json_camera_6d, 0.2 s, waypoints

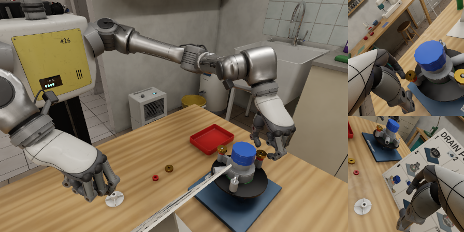R -164 150 411, 0 85 53, 97 14 -22, 22, tips 15 24 122, 17 77 123, 7 47 80, -11 44 71. L 238 93 541, 0 85 53, -36 -50 79, 17, tips 16 -28 122, 17 -75 124, 7 -47 80, -11 -43 71. Base. Camera 477, 0 -85 -53
{"right": {"position": [-0.164, 0.150, 0.411], "rotation": [0.257, -0.513, 0.819, 0.967, 0.139, -0.216], "gripper": 0.022, "thumb": [0.015, 0.024, 0.122], "index": [0.017, 0.077, 0.123], "middle": [0.007, 0.047, 0.080], "ring": [-0.011, 0.044, 0.071]}, "left": {"position": [0.238, 0.093, 0.541], "rotation": [-0.933, 0.190, -0.307, -0.361, -0.499, 0.788], "gripper": 0.017, "thumb": [0.016, -0.028, 0.122], "index": [0.017, -0.075, 0.124], "middle": [0.007, -0.047, 0.080], "ring": [-0.011, -0.043, 0.071]}, "base": [0.000, 0.000, 0.000]}

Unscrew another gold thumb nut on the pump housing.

{"right": {"position": [-0.164, 0.148, 0.411], "rotation": [0.256, -0.513, 0.819, 0.967, 0.138, -0.216], "gripper": 0.022, "thumb": [0.016, 0.024, 0.122], "index": [0.017, 0.077, 0.123], "middle": [0.007, 0.047, 0.080], "ring": [-0.010, 0.044, 0.070]}, "left": {"position": [0.245, 0.106, 0.520], "rotation": [-0.932, 0.190, -0.308, -0.362, -0.497, 0.789], "gripper": 0.016, "thumb": [0.016, -0.028, 0.122], "index": [0.017, -0.071, 0.123], "middle": [0.007, -0.047, 0.080], "ring": [-0.011, -0.043, 0.070]}, "base": [0.000, 0.000, 0.001]}
